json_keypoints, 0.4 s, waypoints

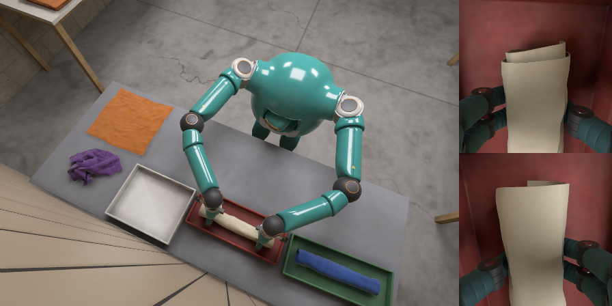R 632 -111 44, 7 0 -100, -100 0 -7, 34, tips 0 -26 145, 12 26 147, -12 26 146. L 633 115 42, 7 0 -100, 100 -2 7, 34, tips 0 26 145, 12 -26 147, -12 -26 146. Base. Camera 788 8 1116, -39 -15 -91, -41 91 2
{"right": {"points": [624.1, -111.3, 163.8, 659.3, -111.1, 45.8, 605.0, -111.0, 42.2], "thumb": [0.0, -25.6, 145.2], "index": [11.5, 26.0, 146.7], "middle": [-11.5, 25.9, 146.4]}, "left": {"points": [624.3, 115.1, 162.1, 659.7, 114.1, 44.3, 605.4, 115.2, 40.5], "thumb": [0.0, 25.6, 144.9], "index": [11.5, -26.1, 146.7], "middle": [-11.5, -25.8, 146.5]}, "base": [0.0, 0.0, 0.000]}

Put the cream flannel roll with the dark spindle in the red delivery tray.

{"right": {"points": [618.3, -110.4, 159.5, 645.8, -109.9, 41.1, 606.5, -110.0, 38.5], "thumb": [0.0, -9.1, 140.1], "index": [11.5, 12.5, 143.2], "middle": [-11.5, 12.8, 143.0]}, "left": {"points": [618.8, 114.9, 157.1, 646.6, 113.9, 38.8, 607.2, 114.7, 36.1], "thumb": [0.0, 10.4, 140.3], "index": [11.5, -13.3, 143.6], "middle": [-11.5, -13.4, 143.4]}, "base": [0.2, -0.2, 0.000]}
